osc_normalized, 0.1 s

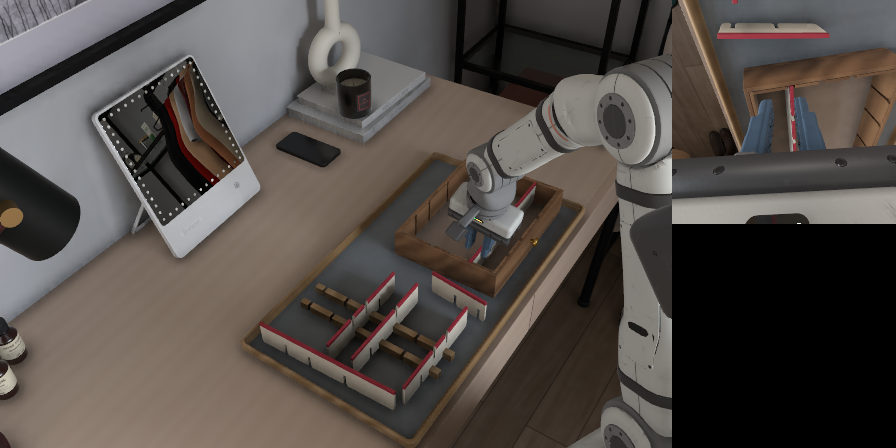R 515 -84 887, 22 -10 -97, 90 41 16, 20. Camera -195 535 1779, 67 -33 -67, -49 -87 -6

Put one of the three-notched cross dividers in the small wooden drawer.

[-0.073, 0.118, -0.001, -0.025, 0.025, 0.000, 0.64]
